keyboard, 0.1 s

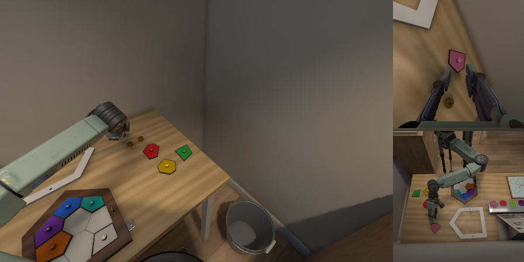R -332 466 524, -34 74 58, -2 -62 78, 32. Base. Camera 532, 0 66 75, 100 0 0

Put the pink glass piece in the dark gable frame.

> a5 w4 k3 l2
